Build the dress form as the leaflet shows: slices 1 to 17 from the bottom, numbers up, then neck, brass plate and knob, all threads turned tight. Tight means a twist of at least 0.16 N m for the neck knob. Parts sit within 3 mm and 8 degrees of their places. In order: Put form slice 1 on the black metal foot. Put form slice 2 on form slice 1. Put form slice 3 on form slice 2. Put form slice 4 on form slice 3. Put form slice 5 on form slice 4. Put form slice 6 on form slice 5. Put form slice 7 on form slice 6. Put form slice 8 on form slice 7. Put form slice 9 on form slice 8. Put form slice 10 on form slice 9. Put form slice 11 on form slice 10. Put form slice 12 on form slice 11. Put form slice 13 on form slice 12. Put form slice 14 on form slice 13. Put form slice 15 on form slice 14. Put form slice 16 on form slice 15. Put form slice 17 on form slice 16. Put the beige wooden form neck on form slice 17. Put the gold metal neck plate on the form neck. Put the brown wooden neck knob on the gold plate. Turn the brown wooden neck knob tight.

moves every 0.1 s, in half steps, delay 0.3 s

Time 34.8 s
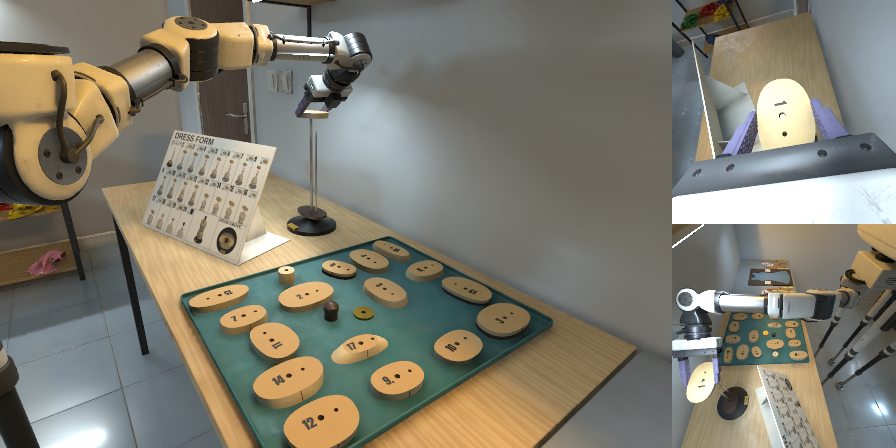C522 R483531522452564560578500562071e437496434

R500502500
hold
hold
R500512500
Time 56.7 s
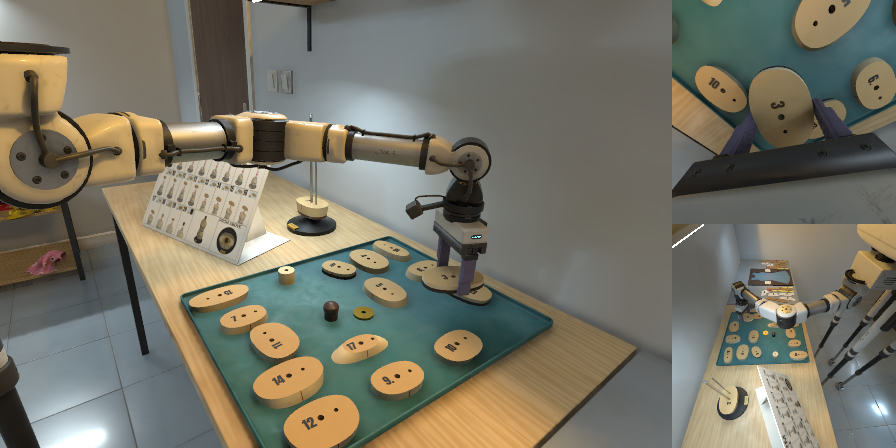C522 R551594411501600501492499600076e461531429

R372514535498570502500e376504532
R378518534498566502500e381504522
R396526529498558500500e391502513
R413532524500548500500
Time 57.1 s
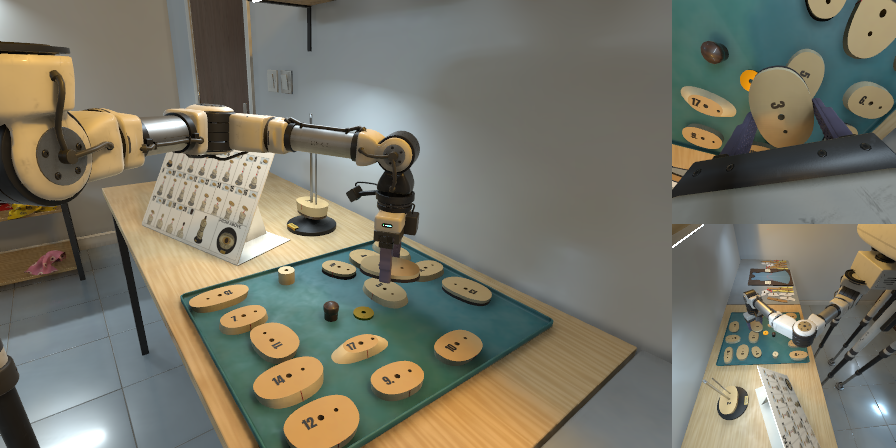C522 R522595419501600501544499590076e434531440

R435534518500536500500
R455538513500526500500
R468544508500516502500
R480546505500510500500
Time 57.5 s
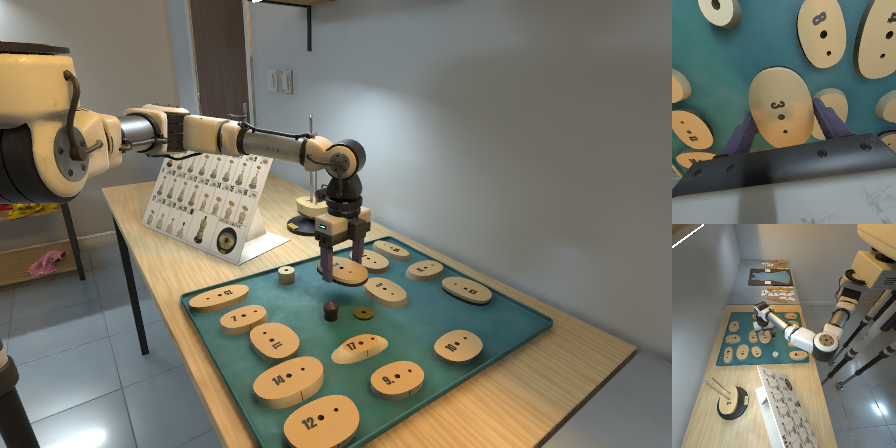C522 R503601424501600500573499568076e414532441

R490542503
R496532500500502500512
R500518500
hold
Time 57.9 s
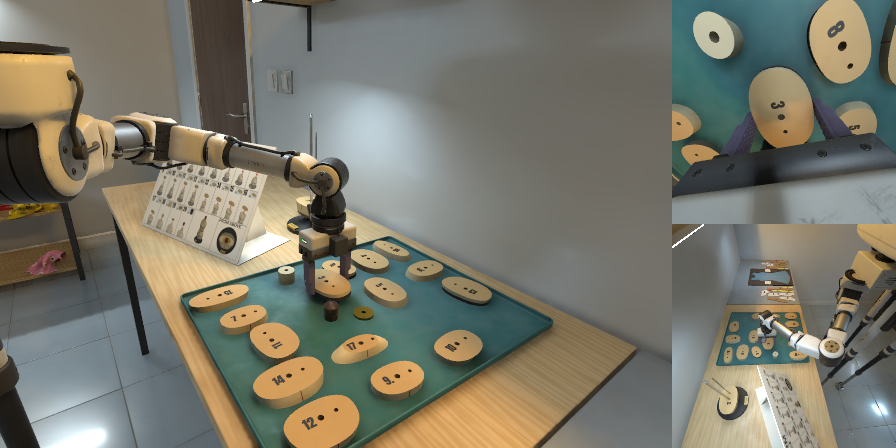C522 R498611425500600500579500561076e410537440

hold
hold
hold
hold
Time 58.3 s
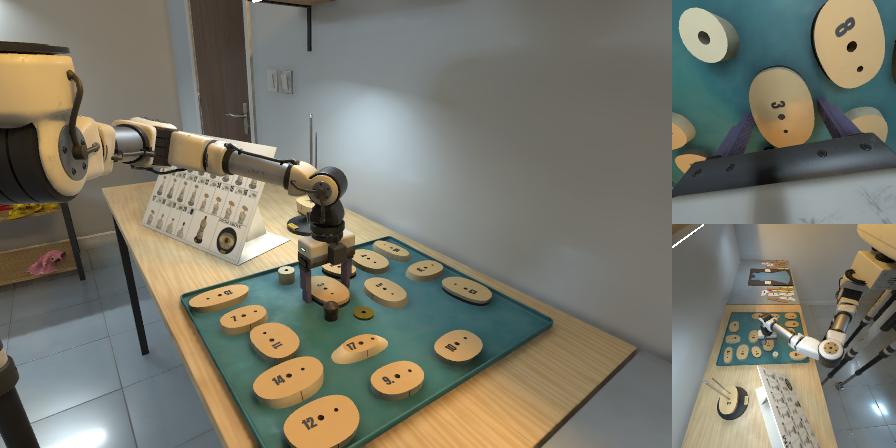C522 R498613425500600500579500561088e410538440

hold
R500498502509500507500
R498496504521500517500
R496496506538500530500e590454504
R493496509553500543500
R493496509563500550500
R496496506565500550500e670458461
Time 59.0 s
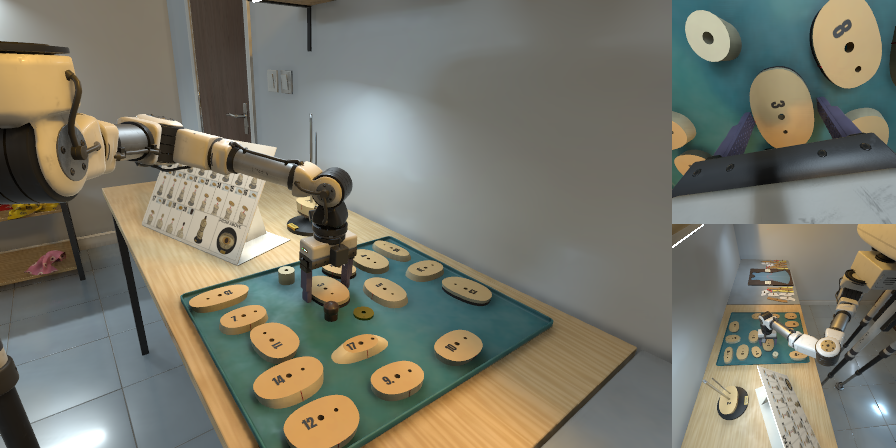C522 R498612426492599511579500561088e420533441

R498496504555500542500e651458450
R500496502538500532500e613468450
R500498500519500517500
hold
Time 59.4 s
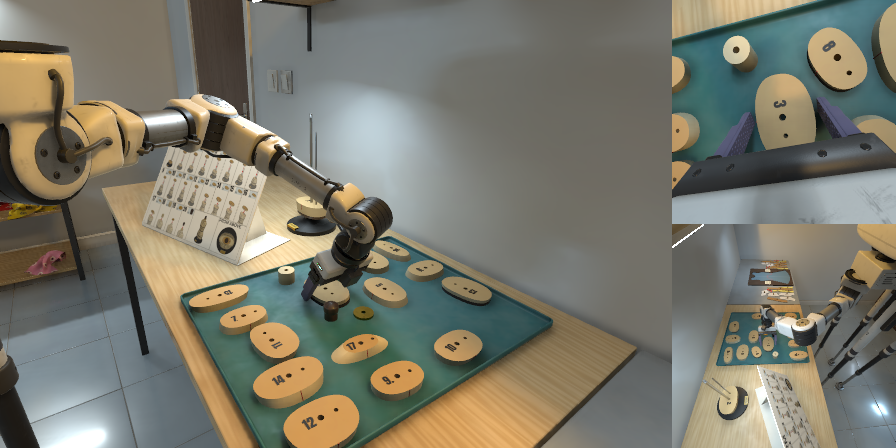C522 R497611427461576552579499561088e453524434

hold
hold
hold
hold
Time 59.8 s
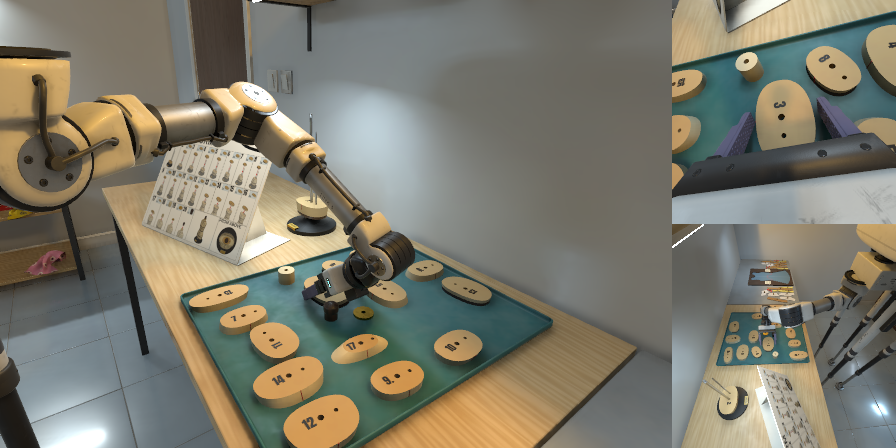C522 R497610427453564561579500561088e460522430

R502502498
R504504496500502500484
hold
hold
hold
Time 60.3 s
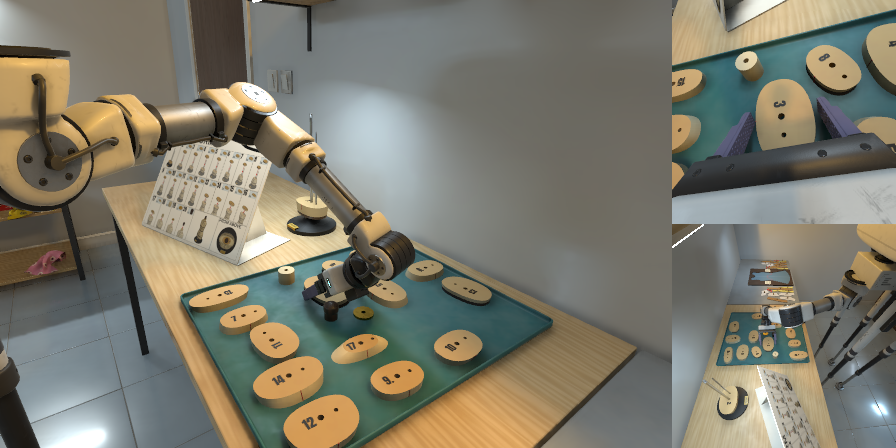C522 R498611427454564561579499561088e461523430

hold
hold
hold
hold
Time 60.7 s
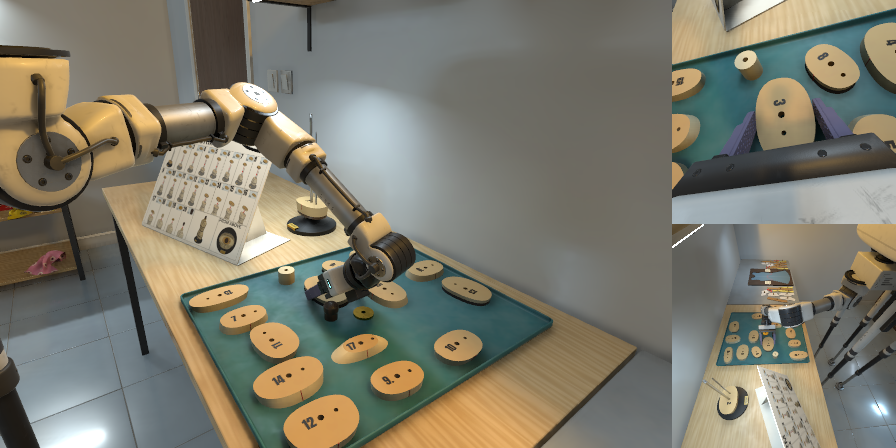C522 R498611427454564561579499561076e461523430

R498490500
R498474502
R497446514e490438501
R496422528500502500500e486410497
R493406551498502498500e462404503
R491398569498502498500e438412508
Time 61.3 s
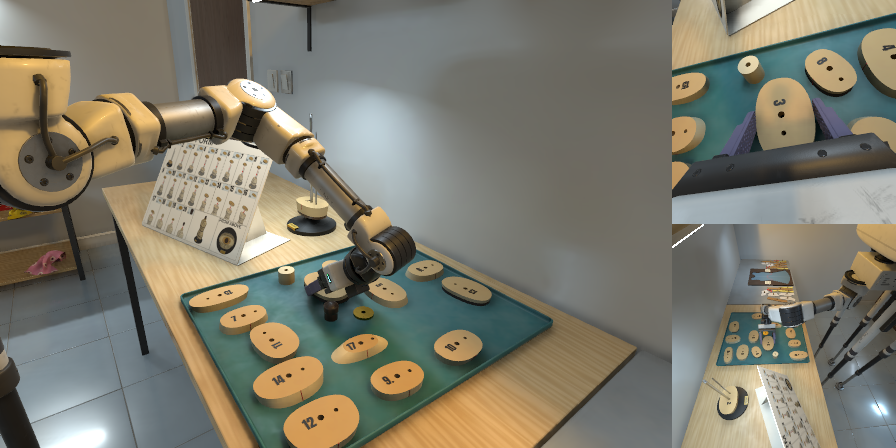C522 R497605428454564561580500560076e460517430

R489396581498504498500e425432513
R488398587498504498500
R488402591
R490404593500502500500
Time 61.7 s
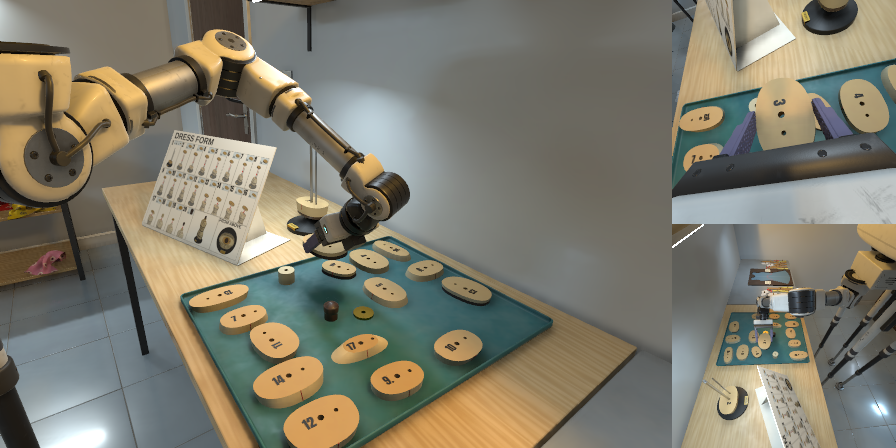C522 R496583441456566561581500558076e448498432

R490404593
R490404595e456472497
R490406597502498500500e460494505
R490408599e474496502
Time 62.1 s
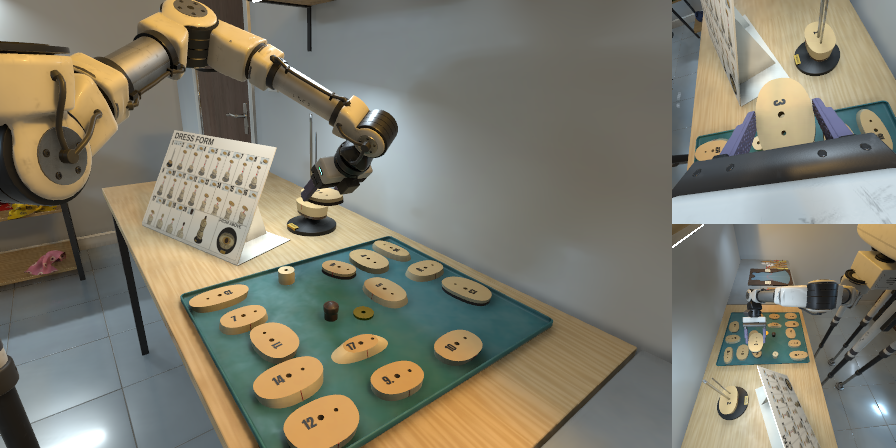C522 R493562461457567561582500557076e435488431

R491410601502498502500e490486495
R493410601504498502500e505482492
R493412603506496502500e512502499
R493420603e520516505
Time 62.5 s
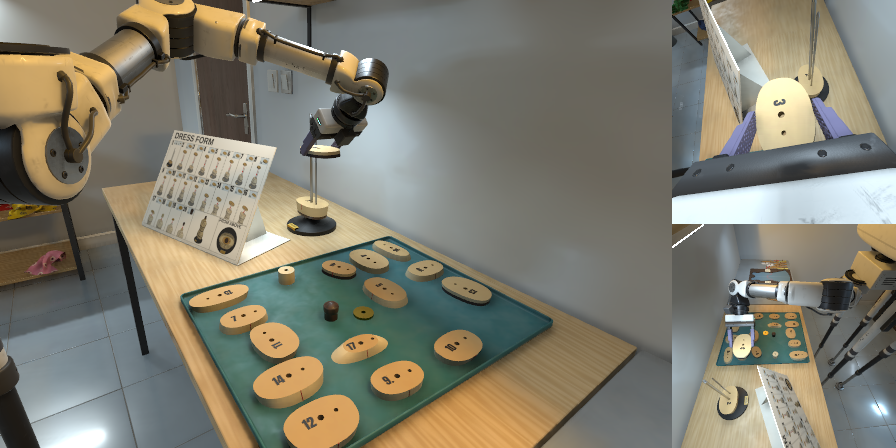C522 R491542482456567560581500559076e429485431

R492440599502498502500e528518502
R492460591504498502500e536516502
R486488585e530522504
R479508580e520526507
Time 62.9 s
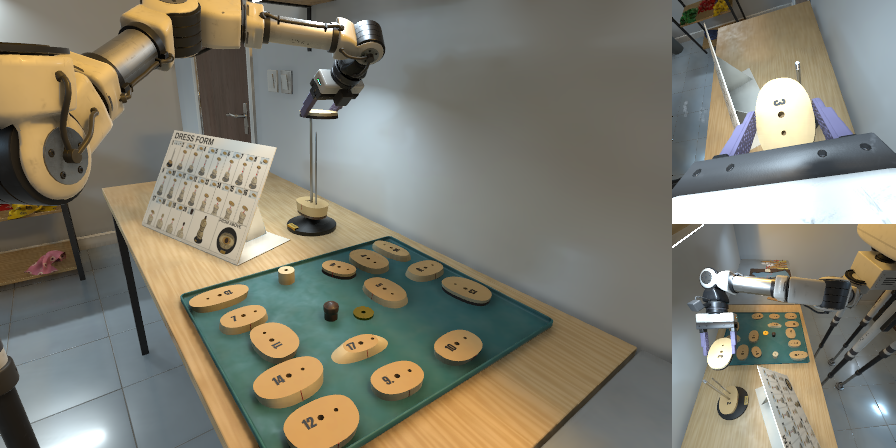C522 R488525504454565560579500561076e433487431

R478518558
R484516531
R493510513
hold
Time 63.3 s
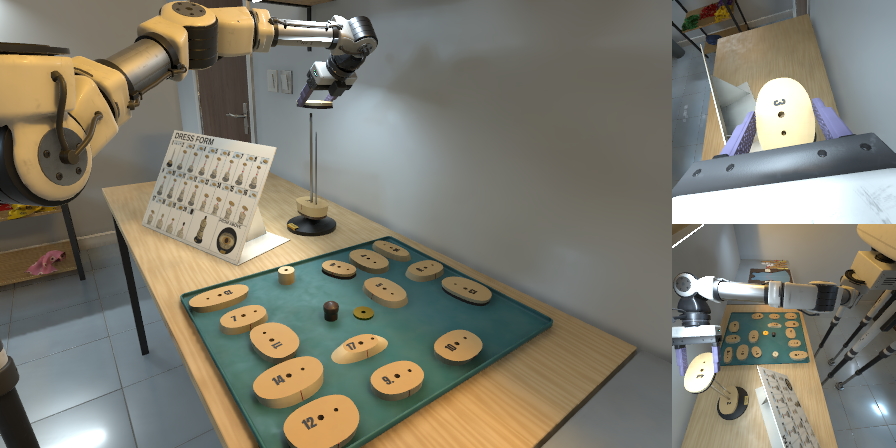C522 R484524520453564561579500562076e437492432

hold
hold
R502506498
R502514500
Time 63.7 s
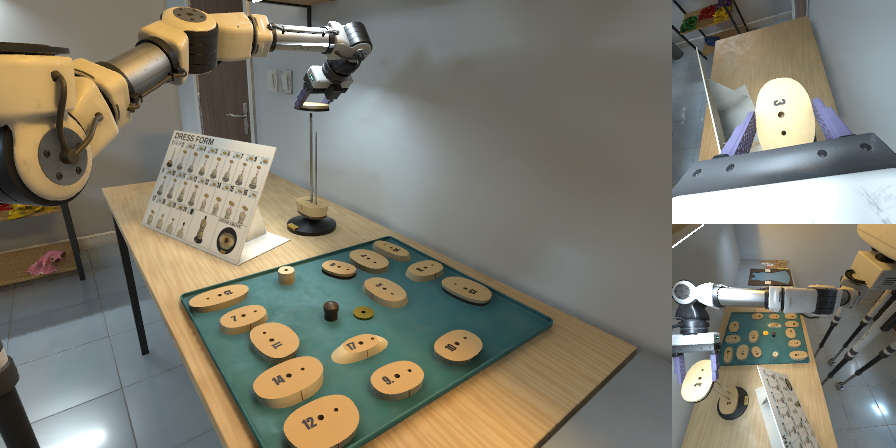C522 R483525522453564561579499561076e437493433

R500518500
R500520500
R500518500
R500516500
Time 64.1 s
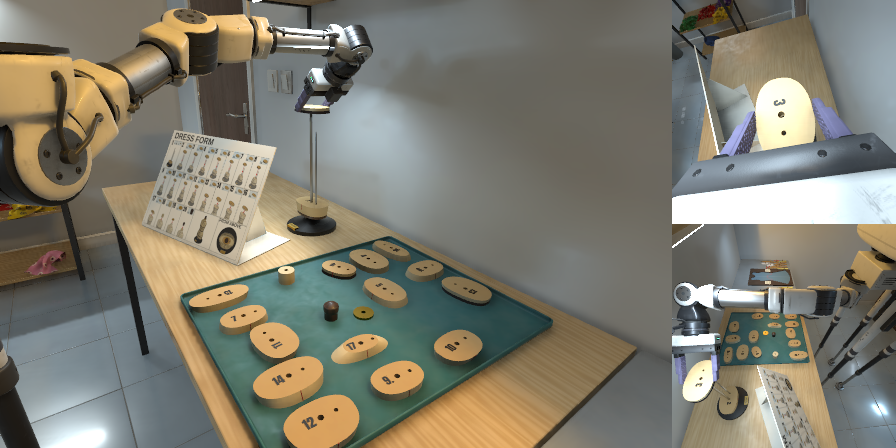C522 R483528522453564561579499561076e437494433

R500512500
R500510500
hold
hold
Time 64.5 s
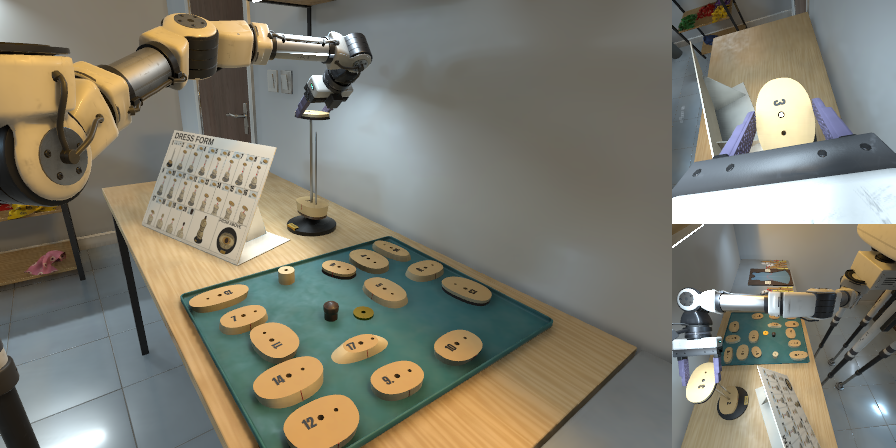C522 R483531522453564561579499561076e436495434

hold
R500512500
R500526500
R500540500
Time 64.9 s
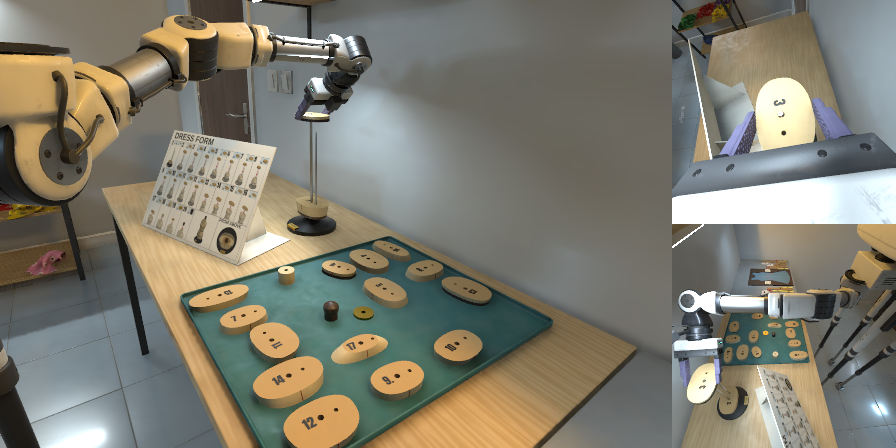C522 R483532522453564561579499561076e436495434

R500548500
R500556498e499520508
R500564500e503522508
R500582500e501534510
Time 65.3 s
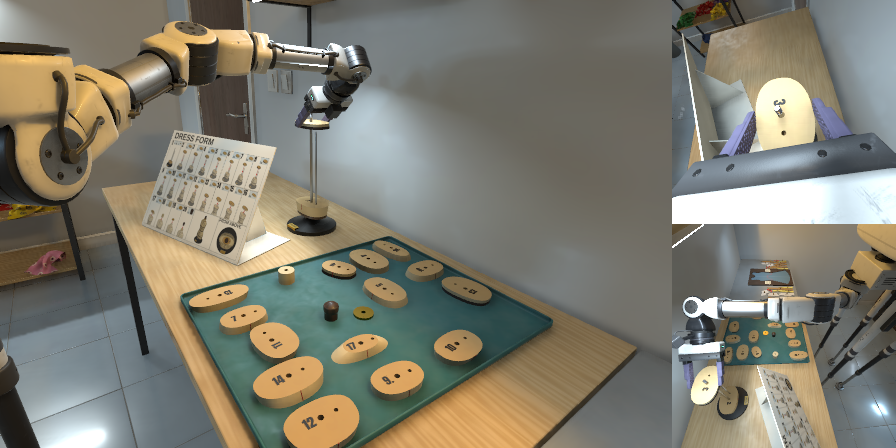C522 R483540522453564561579499561076e435499436

R500602498e501546512
R500614498e503556512
R500616500e509560509
R500612498e513560507
